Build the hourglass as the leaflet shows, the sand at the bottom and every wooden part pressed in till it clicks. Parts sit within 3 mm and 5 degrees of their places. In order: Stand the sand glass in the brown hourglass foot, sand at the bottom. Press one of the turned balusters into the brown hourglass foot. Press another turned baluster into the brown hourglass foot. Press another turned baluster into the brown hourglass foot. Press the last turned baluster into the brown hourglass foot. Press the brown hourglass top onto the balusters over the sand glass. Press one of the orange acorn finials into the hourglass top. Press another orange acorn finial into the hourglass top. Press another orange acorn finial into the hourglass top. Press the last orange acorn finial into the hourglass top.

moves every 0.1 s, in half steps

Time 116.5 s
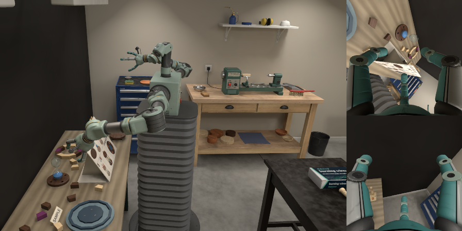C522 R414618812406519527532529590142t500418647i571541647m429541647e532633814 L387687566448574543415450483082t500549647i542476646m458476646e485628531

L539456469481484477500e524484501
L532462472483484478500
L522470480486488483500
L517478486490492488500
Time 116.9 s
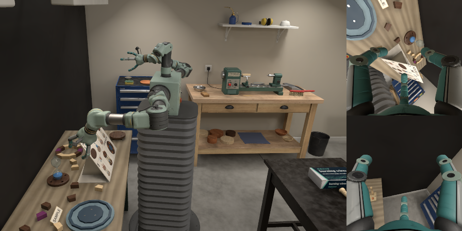C522 R414618812406519527532529590142t500418647i571541647m429541647e532633814 L392681561455584530411459480082t500549647i542476646m458476646e488626532

L509488493495496494500
hold
hold
hold
B500499496
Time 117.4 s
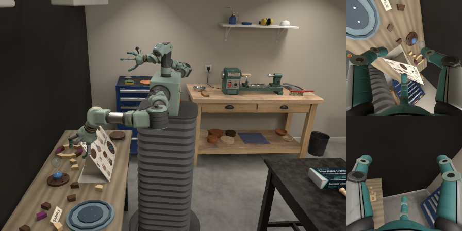C522 R414618812406519527532529590142t500418647i571541647m429541647e532633814 L393680560456585529411461479082t500549647i542476646m458476646e488625532

B499496485
B498491469
B497487454
B497484442
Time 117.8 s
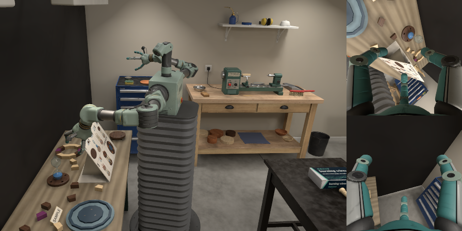C522 R429618823409519537541529586142t500418647i571541647m429541647e544633814 L383681575459585533409461488082t500549647i542476646m458476646e477625536

B496482434
B496480429
B495480429
L504498498 B496482433
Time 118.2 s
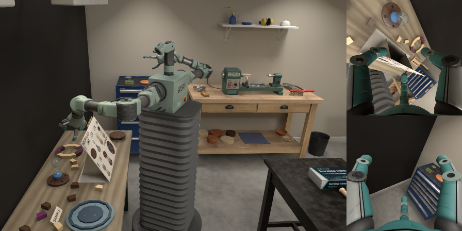C522 R459618841417519553556530578142t500418647i571541647m429541647e574633810 L369680605466585540408461505082t500549647i542476646m458476646e452625551

B496484441
B497487452
B498491467
B499496483
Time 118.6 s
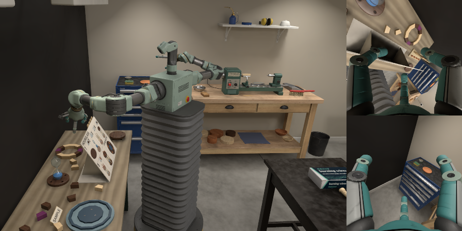C522 R488618851426519564567530568142t500418647i571541647m429541647e594633803 L362680632472585544410461519082t500549647i542476646m458476646e437625565

B501499491
B504499484
B508497468
B511495452
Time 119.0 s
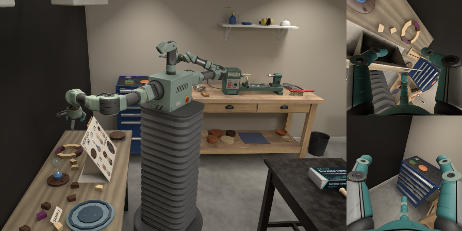C522 R496617852430518569571529564142t500418647i571541647m429541647e599633800 L356681642475585547412460525082t500549647i542476646m458476646e429625571

B513494441
B515493433
B516492429
B516492428
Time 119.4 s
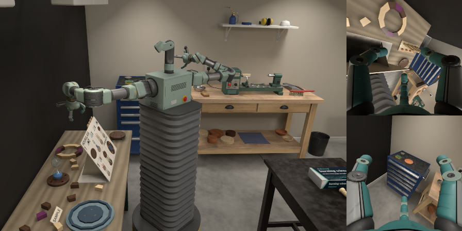C522 R525618859446519582583529548142t500418647i571541647m429541647e614633786 L346680680485585550418461542082t500549647i542476646m458476646e403625593

B515493431
B514494438
B511495449
B508496463
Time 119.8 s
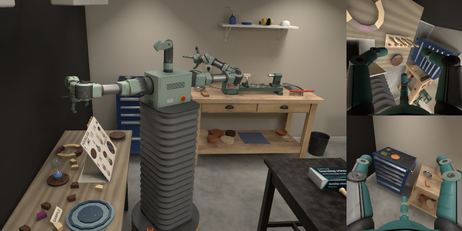C522 R549618858460519590590529533142t500418647i571541647m429541647e626633770 L343680713494585552427461555082t500549647i542476646m458476646e384625619

B505497478
hold
hold
hold
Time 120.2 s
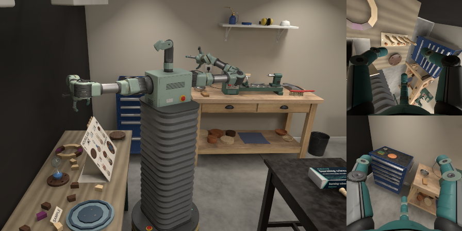C522 R554618858462519591590530531142t500418647i571541647m429541647e629633766 L344680718495585552428461557082t500549647i542476646m458476646e381625625

hold
hold
hold
hold
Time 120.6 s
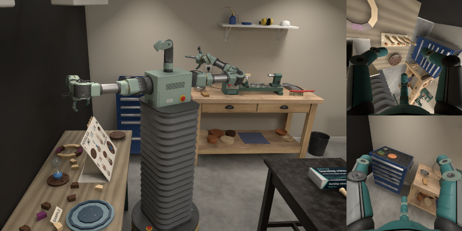C522 R553618858462519591590529531142t500418647i571541647m429541647e629633767 L343680717495585552428461557082t500549647i542476646m458476646e380625625

hold
hold
hold
hold
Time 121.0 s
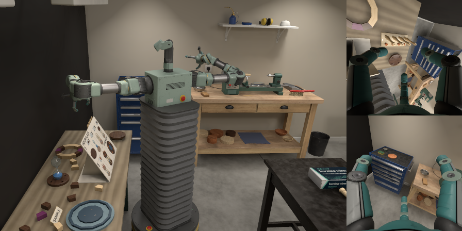C522 R553618858462519591590529531142t500418647i571541647m429541647e629633767 L343680717495585552428461557082t500549647i542476646m458476646e380625625

hold
L502510510494502500500t500493500i494503501m506503501
L502526520488502500500t500488500i489506501m511506501
L504550536478504500500t500488499m510506500
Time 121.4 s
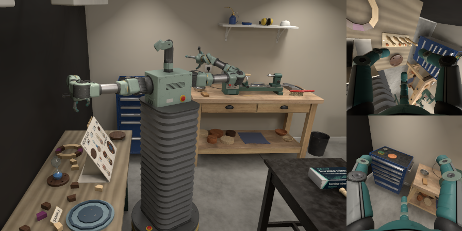C522 R553618858463519591590529531142t500418647i571541647m429541647e629633767 L343683719496587549428463559067t500541647i536479647m464479647e378626627

L508570542470506500500t500494499i493504499m507504499
L518586544464508500500t500497500i497501500m503502500
L526596538462508500500t500494499i492505498m508505498
L530598534460508500500t500487497i483509495m516509495
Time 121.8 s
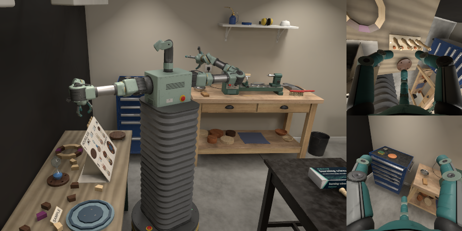C522 R553618858463519591590529531142t500418647i571541647m429541647e629633767 L346700727498596529431478569051t500534646i529483646m472484646e369635641

L530594530460508500500t500501500i501500500m499500500
L522578530462508498500
L512562528466508498500
L504546522474506498500t500503501
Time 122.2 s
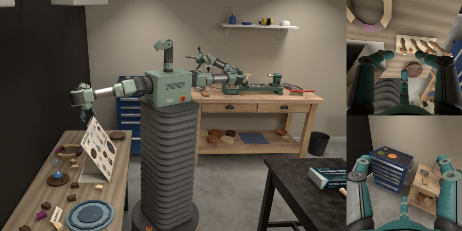C522 R553618858462519591590529531142t500418647i571541647m429541647e629633767 L350714732500600506435495576054t500536646i530483646m470483646e363647657

L502536514482504500500
L502522504
hold
hold
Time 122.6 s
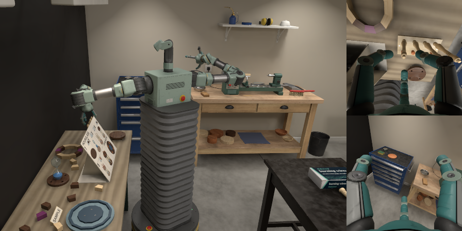C522 R553618858462519591590529531142t500418647i571541647m429541647e629633766 L350718733500600500436500577056t500536647i531482646m469483646e362650664

hold
hold
L500514498t500495500i496502500m503501500
L498530498t500488500i490506500m510505500
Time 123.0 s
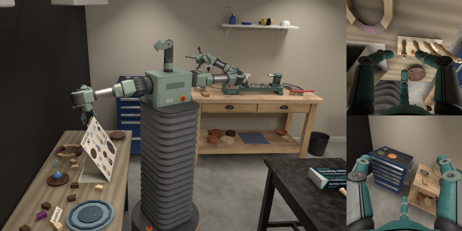C522 R553618858462519591590529531142t500418647i571541647m429541647e629633766 L350720733500600500436500577053t500534647i530483646m470483646e362650664

L500540498t500488500i490506500
L500536498t500487500i490506500m510506500
L500524498t500487500i489506500m510506500
Lt500492500i490506500m510506500
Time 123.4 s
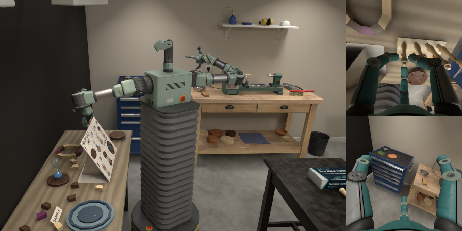C522 R553618858462519591590529531142t500418647i571541647m429541647e629633766 L349726733500600500436500577023t500517647i518490647m482490647e362653664

Lt500494500i495502500m504502500
Li496502500m505503500
Lt500494498i494503497m505503497
Lt500487493i485509491m515509491
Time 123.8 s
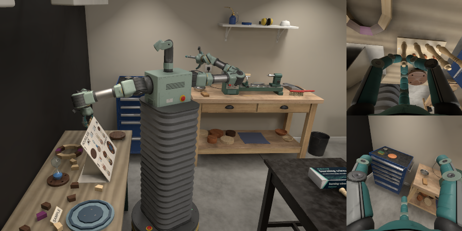C522 R553618858462519591590529531142t500418647i571541647m429541647e629633766 L349726733500600500436500577012t500513647i512493646m487493646e362653664

Lt500483490i479512486m521512486
Lt500486493i483510489m517510490
hold
hold
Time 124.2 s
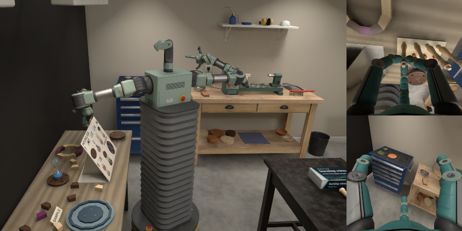C522 R553618858462519591590529531142t500418647i571541647m429541647e629633766 L349726733500600500436500577010t500512646i512493646m488493646e362653664

Lm516509490
Lt500488494i484509491m515509491
Lt500489494i485508492m514508492
L502498498498500500500i486508492
Lt500490495i487508492m513507493
Lt500491495m512507493
Li488507493
L502494498m511506494
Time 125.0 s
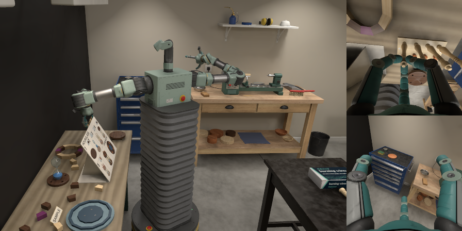C522 R553618858462519591590529531142t500418647i571541647m429541647e629633766 L349726733500600499436500577010t500512646i512493646m488493646e362653665

L502480494m512506493
L500464486502502500500t500490495i487507492m513507493
L502460454502504500500
L502466416500506500500
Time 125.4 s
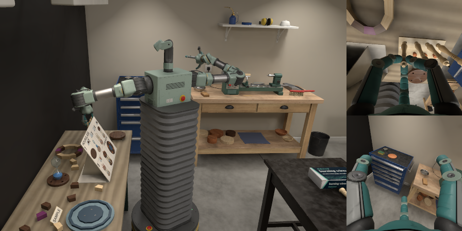C522 R553618858462519591590529531142t500418647i571541647m429541647e629633766 L349722730500600500437500577010t500512646i512493646m488493646e363650662

L504472386500508500500
L502474374500510500500
L502474372500510500500t500489495i486508492m514507492
L498472374500510500500
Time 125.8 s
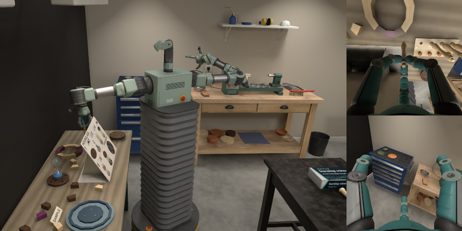C522 R553618857462518591590529531142t500418647i571541647m429541647e629633766 L350717709499600500441500581010t500512646i512493646m488493646e368640643

L498470376500510498500
L496468376500510498500e556428418
L494464376498510498500t500491495i487507493m512507493e560436424
L494462374498510500500i488506494m511506494e564438430
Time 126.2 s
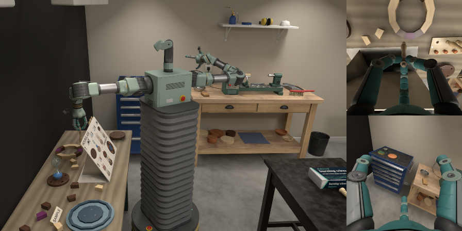C522 R553618858462519591590529531142t500418647i571541647m429541647e629633767 L349712687500600500446500584010t500512646i512493646m488493646e378626628

L494462374500508500500t500492496i489506494
L494464374500508500500m510506495
L494468376500508500500m511506494
L498472374498510500500
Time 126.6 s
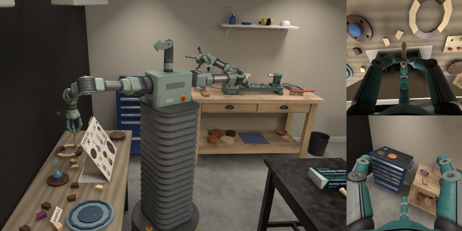C522 R553618858462519591590529531142t500418647i571541647m429541647e629633767 L347706664500600500451500587011t500512646i512493646m488493646e390616618

L500476374500510500500
L504480372500508500500e562472462
L508488372500508500500e560482464
L510494372500508500500e554490468
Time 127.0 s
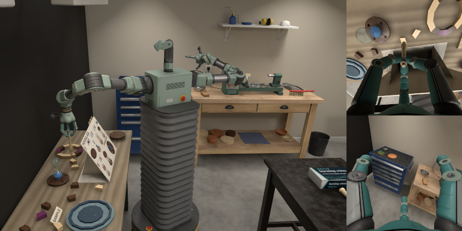C522 R553618858462519591590529531142t500418647i571541647m429541647e629633767 L347702641500600500456500590011t500512646i512493646m488493646e401610611

L514502372498508500500e550494472
L518508374498508500500
L518516376t500493496i489506494m510505494
L514522376500506500500
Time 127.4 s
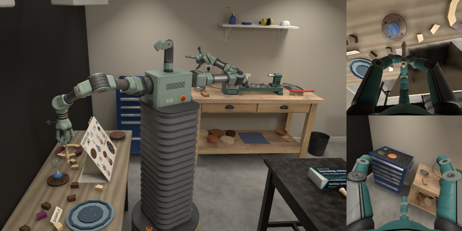C522 R553618857462519591590529531142t500418647i571541647m429541647e629633767 L350704618500600500460500592011t500512646i512493646m488493646e409610606

L500528380500506500500
L480536390500508500500t500491496i487507493m512506494
L444542424498508500500t500489494i485508491m515508492e454566510
L412544462t500488494i483509490m516508491e420572532
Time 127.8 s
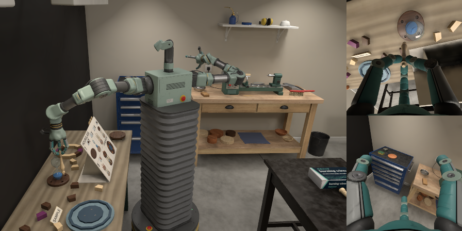C522 R554618857462518591590530531142t500418647i571541647m429541647e629633767 L347710598500600500464500593011t500512646i512493646m488493646e407617605

L394540498498504500500i484508490
L396536516t500489494m515508491
L430530522
L468524518i485508491m514508492
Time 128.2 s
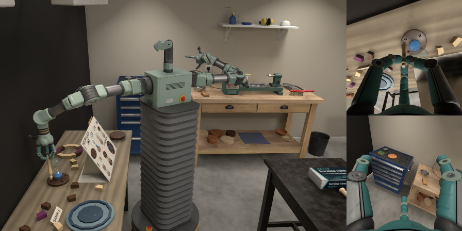C522 R553618857462519591590529531142t500418647i571541647m429541647e629633767 L329718599501600500465500594010t500512646i511493646m488493646e391629614

L496512508
hold
L504498498500500502500
hold
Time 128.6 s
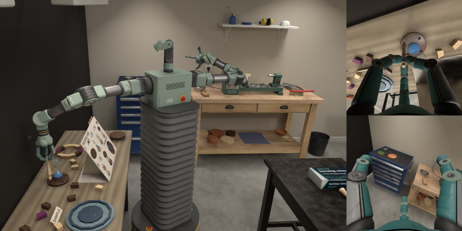C522 R553618857463519591590529531142t500418647i571541647m429541647e629633767 L329720600500600500465501594010t500512646i511493646m488493646e390630615

hold
hold
hold
hold
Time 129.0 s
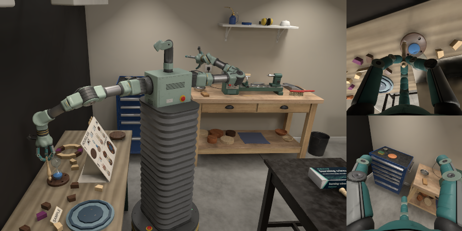C522 R553618857463519591590529531142t500418647i571541647m429541647e629633767 L328720600500600500465500594010t500512646i511493646m488493646e390630615

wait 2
L502506502
L502514504
L502518504m515507492
L502516500
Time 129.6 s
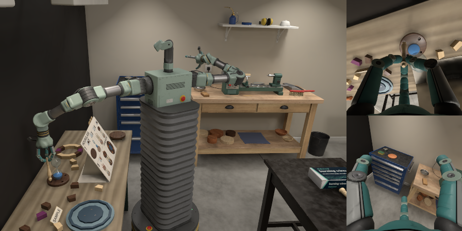C522 R553618857462519591590529531142t500418647i571541647m429541647e629633767 L328722601500600500465500594010t500512646i511493646m488493646e389631616

L502514500
L502510500
L502506500
hold
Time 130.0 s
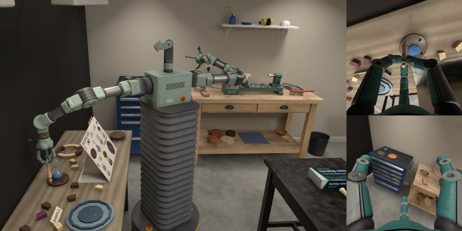C522 R553618857462519591590529531142t500418647i571541647m429541647e629633767 L328725601500600500465500594010t500511646i511493646m488493646e389633616

hold
hold
L502504502t500487493i481510488m519509489
L502512502t500479487i472516478m528515479
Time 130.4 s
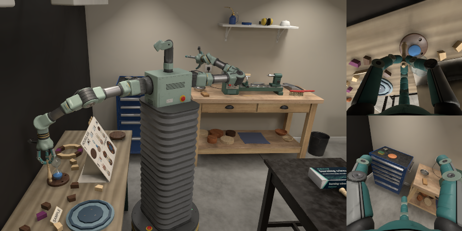C522 R553618857462519591590529531142t500418647i571541647m429541647e629633767 L329726601500600500465500594010t500511646i511493646m488493646e388633616

L502518502t500476484i469517474m531517475
L502522500
L502526500t500475483i468518472m532517473
L502530498t500473481i466520470m533520471
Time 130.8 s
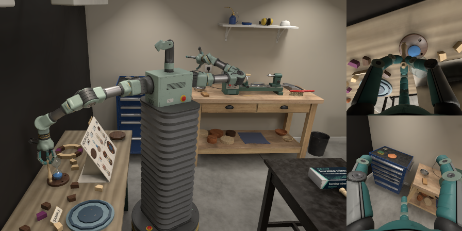C522 R554619858462519591590530531142t500418647i571541647m429541647e629633767 L329726601499600499465500594009t500510645i511493645m489493644e388634617

L500530498t500472480i465521468m535521469
L500530498t500470478i463521465m536521466
Lt500469477i462522464m537522465
Li462522463m537522464
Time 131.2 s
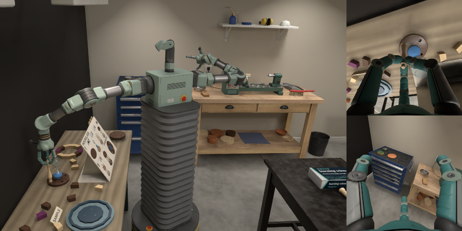C522 R555619858462519591590530531142t500418647i571541647m429541647e629633767 L329727601499600499465500594008t500510644i511493644m489493644e387635618

Lt500469476i462522462
L500528498
L500516498
L500506498t500468476i461523461m538523462
L500498498
L502494498
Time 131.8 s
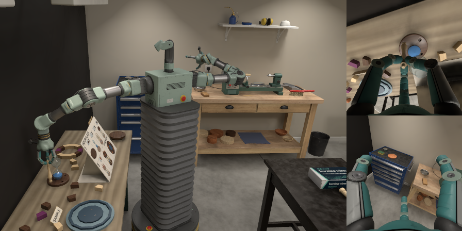C522 R553618858462519591590529531142t500418647i571541647m429541647e629633767 L329726601500600499465500594008t500510644i511493645m488493644e388634617

L502494498
hold
Lt500469476i462522462m538522463
Lt500469477i462522463m537521464
